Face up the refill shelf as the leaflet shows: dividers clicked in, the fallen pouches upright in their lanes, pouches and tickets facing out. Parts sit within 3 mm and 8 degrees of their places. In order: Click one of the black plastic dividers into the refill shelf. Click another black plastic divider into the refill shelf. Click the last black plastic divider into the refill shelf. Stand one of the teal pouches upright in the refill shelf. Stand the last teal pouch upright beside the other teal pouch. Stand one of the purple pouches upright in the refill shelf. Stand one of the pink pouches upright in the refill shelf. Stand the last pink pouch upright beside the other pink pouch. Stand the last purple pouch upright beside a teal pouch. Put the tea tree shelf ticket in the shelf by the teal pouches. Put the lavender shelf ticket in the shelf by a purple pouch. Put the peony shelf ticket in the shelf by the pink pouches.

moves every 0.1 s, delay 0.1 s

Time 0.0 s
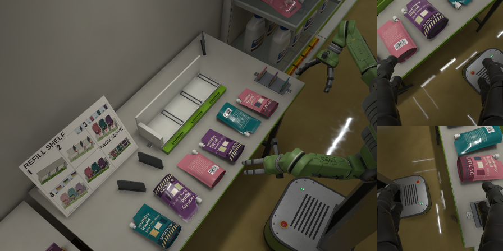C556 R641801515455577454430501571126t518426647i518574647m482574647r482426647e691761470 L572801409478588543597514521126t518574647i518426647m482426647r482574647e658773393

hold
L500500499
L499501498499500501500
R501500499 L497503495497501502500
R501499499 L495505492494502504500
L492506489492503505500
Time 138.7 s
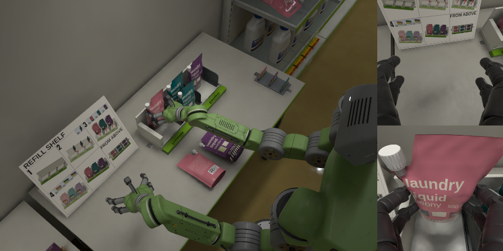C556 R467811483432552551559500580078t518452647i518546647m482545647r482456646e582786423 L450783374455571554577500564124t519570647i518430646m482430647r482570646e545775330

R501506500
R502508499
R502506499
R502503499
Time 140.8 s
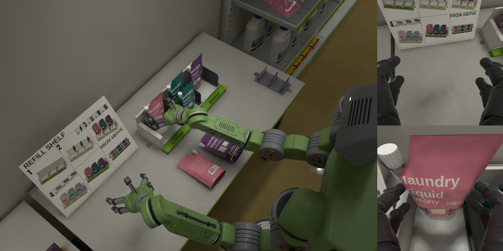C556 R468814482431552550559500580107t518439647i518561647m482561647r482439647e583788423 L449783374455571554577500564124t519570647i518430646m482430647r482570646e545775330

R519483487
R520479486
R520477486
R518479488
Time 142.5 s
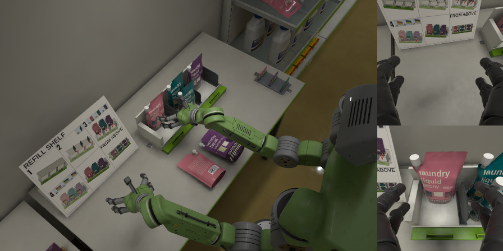C556 R481801472431552551559500580107t518439647i518561647m482561647r482439647e594790417 L450783374455571554577500564124t519570647i518430646m482430647r482570646e545775330

R525488491499500499500
R538483486499500498500
R546480483499500498500
R551479481498500498500
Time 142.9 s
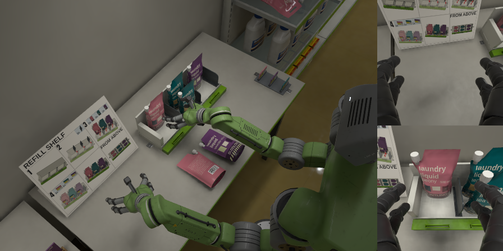C556 R490797469432554550559500580107t518439647i518561647m482561647r482439647e601791414 L449783374455571554577500564124t519570647i518430646m482430647r482570646e545775330

R553477483497500497500
R553476490497500496500
R551475500496500494500
R539478520495501493500
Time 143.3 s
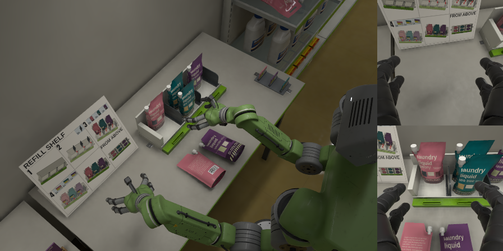C556 R512788462434557548559500581107t518439647i518561647m482561647r482439647e616791410 L450783374455571554577500564124t519570647i518430646m482430647r482570646e545775330

R522482538495501492500
R498492549496500493500
R480500550497500495500
R474505546498501497500e466488531
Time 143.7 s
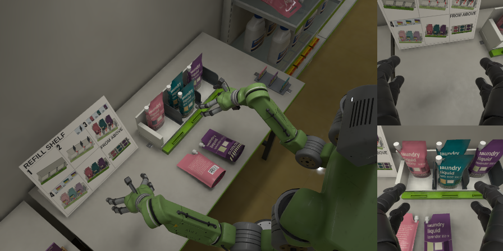C556 R521781475440567544559500581107t518439647i518561647m482561647r482439647e613784415 L450782374455571554577500564124t519570647i518430646m482430647r482570646e545775330

R475505539498501498500e470490528
R481503530
R487501520500500500500
R494501509
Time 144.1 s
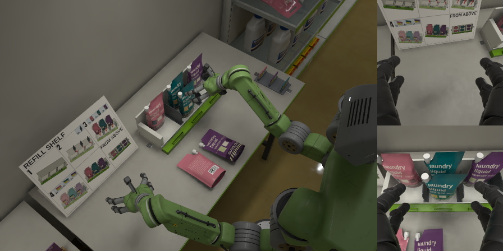C556 R511784492443571542560500580107t518439647i518561647m482561647r482439647e600779427 L449783374455571554577500564124t519570647i518430646m482430647r482570646e545775330

R499500502
hold
hold
hold
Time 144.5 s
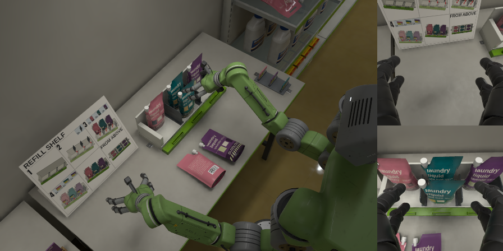C556 R509784495443571542560500580107t518439647i518561647m482561647r482439647e598778428 L450783374455571554577500564124t519570647i518430646m482430647r482570646e545775330

hold
R500500499
hold
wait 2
B497497500
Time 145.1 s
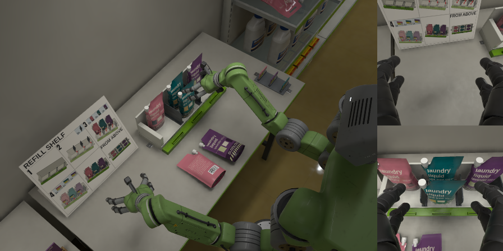C556 R509784495443571542560500580107t518439647i518561647m482561647r482439647e598778428 L450783374455571554577500564124t519570647i518430646m482430647r482570646e545775330

B488489500
B477479500
B471473500
B472474500
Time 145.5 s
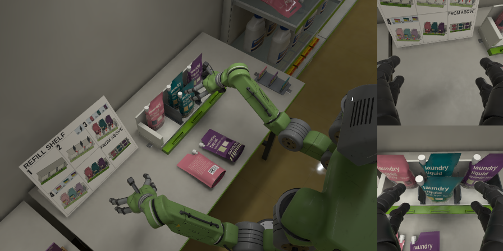C556 R511785495444571542560499580107t518439647i518561647m482561647r482439647e605779429 L452784374455571554577499564124t519570647i518430646m482430647r482570646e552775330

B481483500
hold
hold
hold
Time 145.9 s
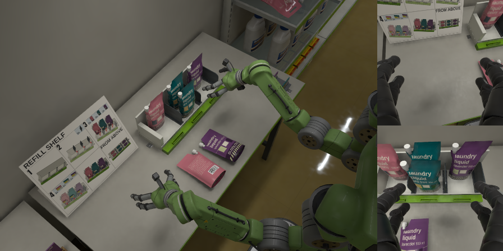C556 R530783497442570542560501580107t518439647i518561647m482561647r482439647e616778430 L471781376454570554577501564124t519570646i518430646m482430647r482570646e563775331

hold
hold
hold
hold
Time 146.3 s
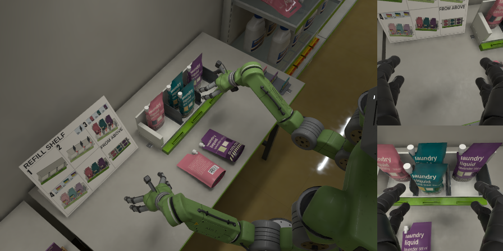C556 R524785496443571542559499580107t518439647i518561647m482561647r482439647e615778430 L465783375455571554577500564124t519570647i518430646m482430647r482570646e562775331

hold
hold
hold
Re500499500 L509507509498499497500e501505504
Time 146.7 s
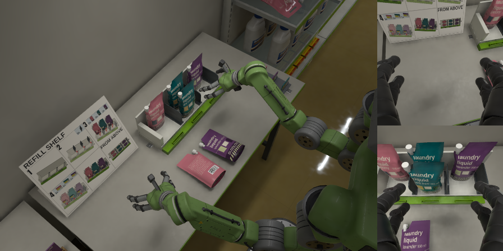C556 R526784497443571542560500580107t518439647i518561647m482561647r482439647e615778430 L467783376455571554577500564124t519570647i518430646m482430647r482570646e562775331

L521513521495498495500
L530521533491497492500
L534526540489497490500
L537531545489497489500
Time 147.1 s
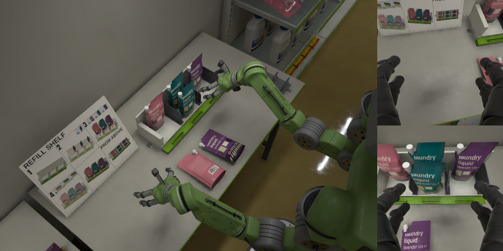C556 R526784496443571542560500580107t518439647i518561647m482561647r482439647e615778430 L473788383459577548575499566124t519570647i518430646m482430647r482570646e565776334

L537532546489496488500
L538532545488496488500
L538531545488497488500
L538532545489497488500
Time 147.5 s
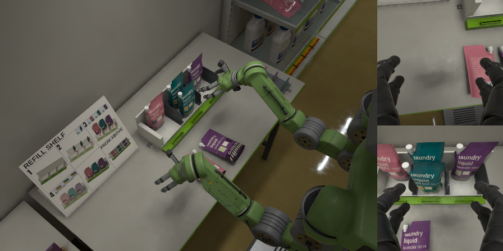C556 R526785497443571542560500580107t518439647i518561647m482561647r482439647e615778430 L489803402470590531571499570124t519570647i518430646m482430647r482570646e566776342

L538532545489496488500
L536530543490496489500
L532526538491497490500
L525520529493498492500
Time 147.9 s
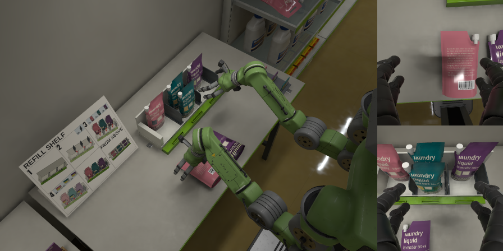C556 R526784497443571542560500580107t518439647i518561647m482561647r482439647e615778430 L503815418483597515567500574124t519570647i518430646m482430647r482570646e564772355

L517514519496499494500
L509506509499499497500
hold
hold
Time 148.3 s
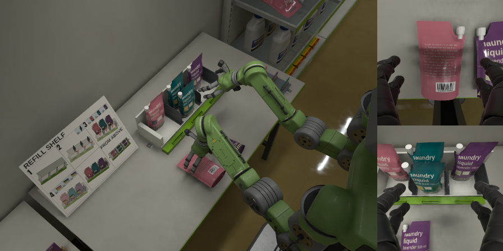C556 R526785497443571542560500580107t518439647i518561647m482561647r482439647e615778430 L513823430493600505565500576124t519570647i518430646m482430647r482570646e562769363

hold
L500500499
hold
L500505499498500498500
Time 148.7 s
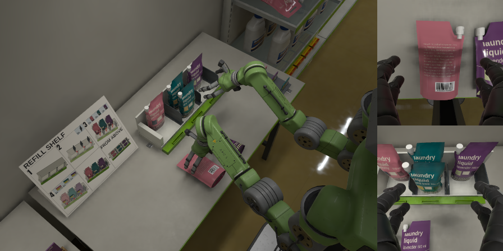C556 R526784497443571542560500580107t518439647i518561647m482561647r482439647e615778430 L513823430493600506565500576124t519570647i518430646m482430647r482570646e562769363

L501515499494500493500
Re499499501 L501523499491500490500e482499520
L500526499491500489500
L500525499491500489500
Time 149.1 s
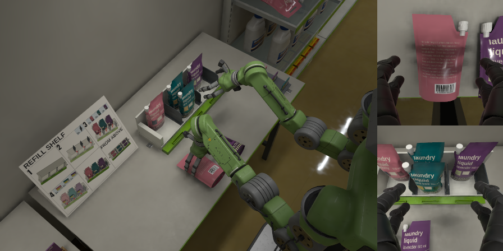C556 R526784497443570542560500580107t518439647i518561647m482561647r482439647e615778430 L514828429500600500565500576124t519570647i518430646m482430647r482570646e558768368

L500523500491500489500
L500521499492500490500t500494500i500506500m500505500r500494500
L500518499494500492500t500489500i500512500m500511500r500488500
L500512499496500495500t500489500i500512500m500511500r500488500
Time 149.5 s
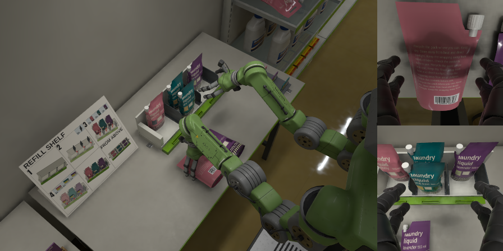C556 R526784497443571542560500580107t518439647i518561647m482561647r482439647e616778430 L514839429518597484565500576121t519569647i518431647m482431647r482569646e549765378

Lt500492500i500512500m500510499r500488500
L501500499t500494500i500512500m500511499r500488500
Lt500494500i500512500m500511500r500488500e501521498
Lt500493500i500506500m500506500r500494500
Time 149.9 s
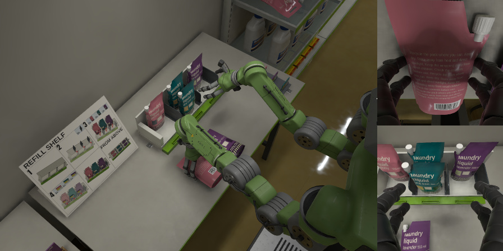C556 R526784497443571542560500580107t518439647i518561647m482561647r482439647e616778430 L514843429523595480565500576098t519558646i518444646m482444646r482556646e545764382

Lt500491500i500506500m500506500r500494500e500519499
Lt500491500m500506500r500494500e500520499
Lt500497500e500520499
Lt500498501m500506501e500520499
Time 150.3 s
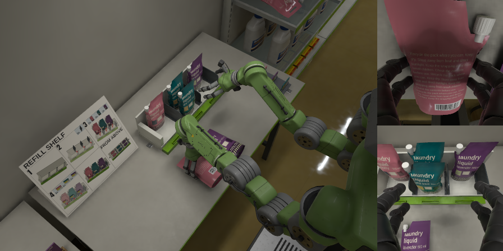C556 R526785497443571542560500580107t518439647i518561647m482561647r482439647e616778430 L514843429522595481565500576086t519551646i518449646m482448646r482552646e546764381

Lt500497501e500520499
Lt500495500
hold
Lt500499500m500503500
Lt500495500i500510501m500509500r500490501
Lt500492500i500514500m500513500r500486500e500520499
Le500520499
